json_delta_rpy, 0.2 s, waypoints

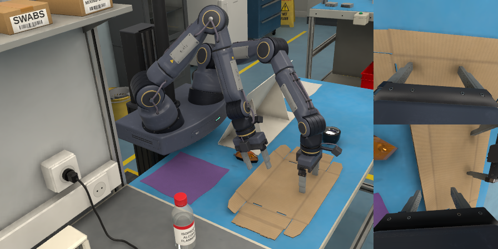R 442 -67 69, 36 2 -93, 93 4 36, 70. L 598 13 15, 2 0 -100, 4 -100 0, 109. Base. Camera 1032 -1103 880, -59 66 -47, 77 63 -8

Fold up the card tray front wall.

{"right": {"position": {"x": -0.1, "y": -2.4, "z": -5.0}}, "left": {"position": {"x": -8.9, "y": 0.9, "z": -20.7}, "rotation": {"roll": 2.1, "pitch": 1.3, "yaw": -0.3}, "grip": 1.00}}
